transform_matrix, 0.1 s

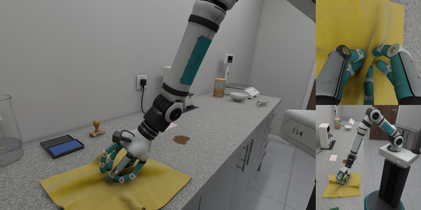R 607 -152 24, 62 12 -78, -5 -98 -19, 27, tips 0 -21 146, 24 -8 146, 14 20 147, -10 17 146, -18 -8 146. Camera 521 292 359, -8 -96 -27, -100 7 5
matrix: 0.786 -0.053 0.615 0.607 -0.159 -0.980 0.119 -0.152 0.597 -0.191 -0.779 0.024; gripper: 0.027; thumb: 0.000 -0.021 0.146; index: 0.024 -0.008 0.146; middle: 0.014 0.020 0.147; ring: -0.010 0.017 0.146; little: -0.018 -0.008 0.146

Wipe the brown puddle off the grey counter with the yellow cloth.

matrix: 0.787 -0.053 0.615 0.605 -0.159 -0.980 0.119 -0.151 0.596 -0.192 -0.780 0.021; gripper: 0.020; thumb: 0.000 -0.017 0.147; index: 0.019 -0.006 0.146; middle: 0.011 0.016 0.147; ring: -0.009 0.014 0.147; little: -0.016 -0.005 0.147
